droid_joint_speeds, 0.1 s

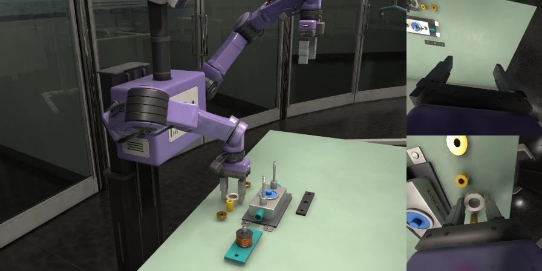R joints 121 39 55 130 -58 -76 10, 362 -112 21, 0 0 -100, -100 -4 0, 45. L joints 153 34 54 76 9 -139 86, 475 242 393, 0 0 -100, 0 100 0, 94. Torso joints 683. Base. Camera 793 -1079 609, -45 82 -35, 88 47 -3

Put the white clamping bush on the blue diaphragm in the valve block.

[0.29, 0.08, 0.12, 0.02, 0.44, -0.22, -0.08, 0.57, 0.01, 0.01, 0.00, 0.01, 0.00, 0.00, 0.00, 0.00, 0.000, 0.000, 0.000, 0.00]
